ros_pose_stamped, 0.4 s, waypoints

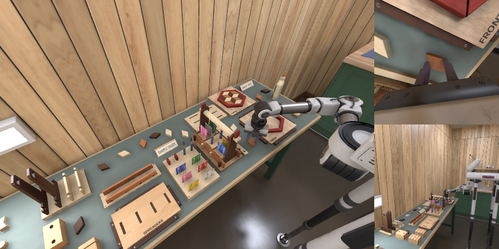R 579 -53 24, 0 -1 -100, -81 -58 0, 33. Base. Camera 258 570 809, 58 -37 -72, -57 -82 -4
pose: {position: {x: 0.5792, y: -0.0525, z: 0.0244}, orientation: {x: 0.889, y: -0.457, z: 0.001, w: 0.002}}
gripper: {position: 0.0331}
base: {forward: 0.0000, left: 0.0000, turn_left: 0.000}

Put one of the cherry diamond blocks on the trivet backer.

pose: {position: {x: 0.5792, y: -0.0524, z: 0.0459}, orientation: {x: 0.889, y: -0.457, z: 0.002, w: 0.002}}
gripper: {position: 0.0231}
base: {forward: -0.0001, left: 0.0001, turn_left: 0.000}
